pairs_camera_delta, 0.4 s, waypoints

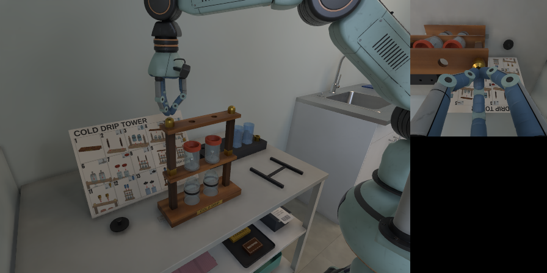R -99 -74 609, -3 91 42, -100 1 -10, 0, tips 0 -6 147, 7 4 147, -6 4 148. Base. Camera 568, 3 -91 -42

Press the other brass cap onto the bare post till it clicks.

position x=+0 y=+10 z=+5 thumb thumb_x=+0 thumb_y=+5 thumb_z=-3 index index_x=-4 index_y=-3 index_z=-2 middle middle_x=+6 middle_y=-5 middle_z=-3 | base forward=+0 left=+0 turn_left=+0.0
